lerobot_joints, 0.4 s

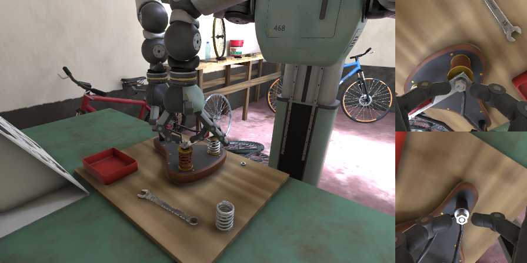R joints 109 49 -126 117 -65 1 -57, 458 -271 90, 0 0 -100, -86 -52 0, 22, tips 0 -20 129, 23 92 138, 0 20 130, -23 94 137. L joints 99 -9 -110 72 -71 16 -54, 525 -102 119, -1 -1 -100, 71 -70 0, 21, tips 0 20 128, 23 -98 133, 0 -19 130, -23 -98 133. Torso joints 764. Base. Camera 891 249 368, -70 -59 -40, -65 76 0
{"right_j1.pos": 108.7, "right_j2.pos": 49.2, "right_j3.pos": -126.3, "right_j4.pos": 116.9, "right_j5.pos": -65.2, "right_j6.pos": 0.7, "right_j7.pos": -56.9, "right_grip.pos": 17, "right_thumb_x.pos": 0.0, "right_thumb_y.pos": -19.9, "right_thumb_z.pos": 128.7, "right_index_x.pos": 23.0, "right_index_y.pos": 92.0, "right_index_z.pos": 138.0, "right_middle_x.pos": 0.0, "right_middle_y.pos": 19.5, "right_middle_z.pos": 130.0, "right_ring_x.pos": -23.0, "right_ring_y.pos": 93.7, "right_ring_z.pos": 136.6, "left_j1.pos": 99.4, "left_j2.pos": -8.6, "left_j3.pos": -110.3, "left_j4.pos": 71.5, "left_j5.pos": -71.5, "left_j6.pos": 15.8, "left_j7.pos": -53.6, "left_grip.pos": 17, "left_thumb_x.pos": 0.0, "left_thumb_y.pos": 19.6, "left_thumb_z.pos": 128.5, "left_index_x.pos": 23.0, "left_index_y.pos": -98.4, "left_index_z.pos": 133.0, "left_middle_x.pos": 0.0, "left_middle_y.pos": -19.5, "left_middle_z.pos": 130.0, "left_ring_x.pos": -23.0, "left_ring_y.pos": -98.4, "left_ring_z.pos": 133.0, "t1.pos": 763.7, "forward.pos": 0.0, "left.pos": 0.0, "turn_left.pos": 0.0}

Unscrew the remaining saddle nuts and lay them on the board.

{"right_j1.pos": 107.5, "right_j2.pos": 49.7, "right_j3.pos": -124.6, "right_j4.pos": 116.7, "right_j5.pos": -66.4, "right_j6.pos": 0.5, "right_j7.pos": -43.7, "right_grip.pos": 15, "right_thumb_x.pos": 0.0, "right_thumb_y.pos": -16.9, "right_thumb_z.pos": 128.5, "right_index_x.pos": 23.0, "right_index_y.pos": 102.4, "right_index_z.pos": 128.6, "right_middle_x.pos": 0.0, "right_middle_y.pos": 16.8, "right_middle_z.pos": 130.6, "right_ring_x.pos": -23.0, "right_ring_y.pos": 101.7, "right_ring_z.pos": 129.6, "left_j1.pos": 102.4, "left_j2.pos": -9.3, "left_j3.pos": -114.9, "left_j4.pos": 73.1, "left_j5.pos": -66.6, "left_j6.pos": 19.8, "left_j7.pos": -79.1, "left_grip.pos": 15, "left_thumb_x.pos": 0.0, "left_thumb_y.pos": 16.2, "left_thumb_z.pos": 129.3, "left_index_x.pos": 23.0, "left_index_y.pos": -102.3, "left_index_z.pos": 129.0, "left_middle_x.pos": 0.0, "left_middle_y.pos": -18.0, "left_middle_z.pos": 131.1, "left_ring_x.pos": -23.0, "left_ring_y.pos": -102.5, "left_ring_z.pos": 128.6, "t1.pos": 763.8, "forward.pos": 0.0, "left.pos": 0.1, "turn_left.pos": 0.0}
